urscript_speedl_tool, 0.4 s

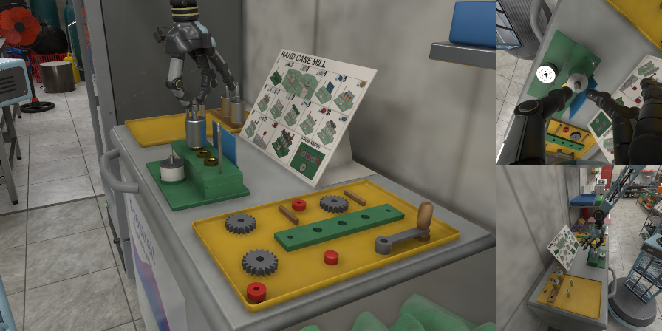R -132 232 967, 4 100 6, 58 -7 81, 22, tips 0 -24 176, 30 111 167, 0 21 178, -30 110 168. Base. Camera 1286, 0 39 92, 100 0 0

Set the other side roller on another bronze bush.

speedl(in_tool([0.068, 0.135, -0.050, 0.00, 0.00, 0.00]), a=5)
rq_move(215)
set_thumb([0.000, 0.003, 0.000])
set_index([0.000, 0.017, -0.014])
set_middle([0.000, 0.000, 0.000])
set_ring([0.000, 0.026, -0.020])
set_base([0.000, 0.000, 0.000])
